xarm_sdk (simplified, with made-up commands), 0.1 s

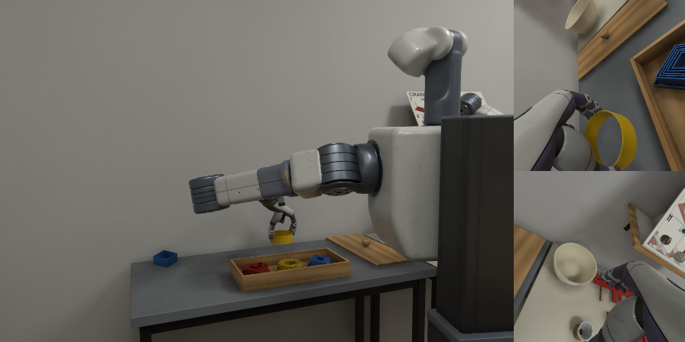R 556 -285 1141, 0 0 -100, 100 0 0, 96, tips 15 -12 123, 21 106 124, 4 106 125, -13 107 122, -28 104 102. L 592 289 903, 19 10 -98, -50 87 0, 76, tips 15 -2 124, 23 -93 126, 6 -93 125, -10 -42 56, -22 -41 51. Base. Camera -766 445 1281, 99 -5 -11, -6 -100 -3
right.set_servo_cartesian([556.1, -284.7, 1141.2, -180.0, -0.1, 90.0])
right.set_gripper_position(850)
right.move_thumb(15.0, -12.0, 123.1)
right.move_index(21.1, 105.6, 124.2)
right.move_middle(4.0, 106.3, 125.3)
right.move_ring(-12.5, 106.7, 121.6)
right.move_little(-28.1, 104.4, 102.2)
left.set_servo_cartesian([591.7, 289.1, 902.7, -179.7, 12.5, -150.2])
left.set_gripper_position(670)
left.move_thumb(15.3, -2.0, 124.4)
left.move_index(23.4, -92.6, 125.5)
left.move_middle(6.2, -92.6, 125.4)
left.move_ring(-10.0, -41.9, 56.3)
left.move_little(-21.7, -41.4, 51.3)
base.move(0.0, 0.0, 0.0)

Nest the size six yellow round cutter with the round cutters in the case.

right.set_servo_cartesian([556.0, -284.8, 1141.2, -180.0, 0.0, 90.0])
left.set_servo_cartesian([528.0, 283.9, 897.9, -179.7, 12.1, -150.3])
left.set_gripper_position(540)
left.move_thumb(15.0, -10.8, 125.4)
left.move_index(23.6, -88.6, 126.5)
left.move_middle(6.3, -88.1, 125.3)
left.move_ring(-10.0, -42.8, 55.9)
left.move_little(-21.4, -41.7, 50.9)
base.move(0.0, 0.1, 0.0)
